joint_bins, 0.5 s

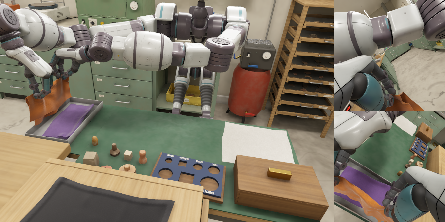R joints 119 51 -53 59 90 -110 -77, 815 -546 170, -3 -30 -95, 7 95 -30, 0, tips 21 53 151, 33 69 154, 6 65 152. L joints 126 -10 -85 68 113 -34 -29, 658 -536 169, -2 -46 -89, 7 88 -46, 0, tips 21 -53 151, 33 -68 153, 6 -68 153. Torso joints 271. Camera 1501 22 576, -84 -11 -53, -15 99 3

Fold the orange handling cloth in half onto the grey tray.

130 128 124 119 119 128 117 1 128 129 127 128 128 128 128 128 128 125 120 124 117 141 139 113 0 128 128 128 128 128 128 128 128 128 128
